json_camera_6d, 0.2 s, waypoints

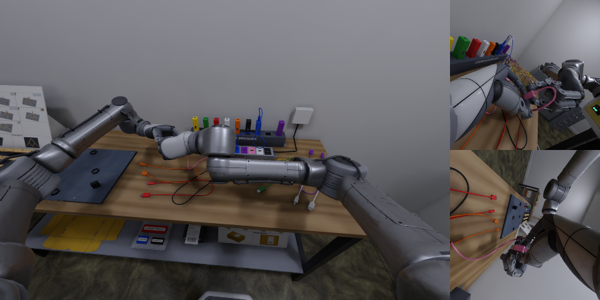R -186 -18 572, -40 -23 89, -89 33 -31, 7, tips 16 34 134, 17 68 136, 6 47 80, -11 44 72. L -188 -4 592, 49 75 -44, -86 34 -38, 3, tips 18 -38 122, 19 -65 123, 7 -49 68, -11 -47 60. Base. Head 4 42. Camera 557, 0 -74 -68
{"right": {"position": [-0.186, -0.018, 0.572], "rotation": [0.224, 0.913, 0.341, -0.889, 0.335, -0.313], "gripper": 0.007, "thumb": [0.016, 0.034, 0.134], "index": [0.017, 0.068, 0.136], "middle": [0.006, 0.047, 0.080], "ring": [-0.011, 0.044, 0.072]}, "left": {"position": [-0.188, -0.004, 0.592], "rotation": [0.135, -0.564, -0.815, -0.862, 0.338, -0.377], "gripper": 0.003, "thumb": [0.018, -0.038, 0.122], "index": [0.019, -0.065, 0.123], "middle": [0.007, -0.049, 0.068], "ring": [-0.011, -0.047, 0.060]}, "base": [0.000, 0.000, 0.000], "head": [0.074, 0.737]}

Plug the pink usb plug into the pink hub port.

{"right": {"position": [-0.186, -0.019, 0.571], "rotation": [0.222, 0.912, 0.344, -0.890, 0.334, -0.311], "gripper": 0.000, "thumb": [0.017, 0.037, 0.134], "index": [0.017, 0.062, 0.136], "middle": [0.006, 0.047, 0.080], "ring": [-0.011, 0.044, 0.072]}, "left": {"position": [-0.188, -0.004, 0.592], "rotation": [0.136, -0.564, -0.815, -0.862, 0.338, -0.378], "gripper": 0.000, "thumb": [0.019, -0.052, 0.117], "index": [0.022, -0.050, 0.116], "middle": [0.007, -0.049, 0.068], "ring": [-0.011, -0.047, 0.060]}, "base": [0.000, 0.000, 0.000], "head": [0.073, 0.737]}
